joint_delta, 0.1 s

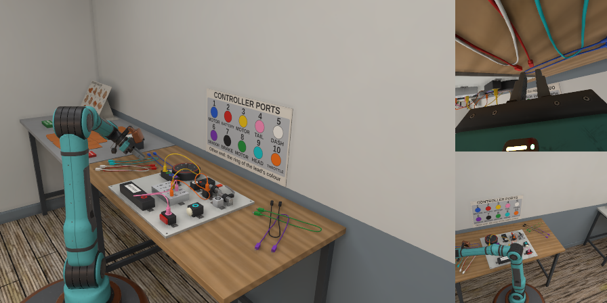R joints -47 2 111 -50 78 111, 580 308 55, 51 -55 -66, 73 68 0, 19. Base. Camera -463 -1189 725, 72 61 -33, 66 -75 3

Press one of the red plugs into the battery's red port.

R504501505499493503500 B500500500
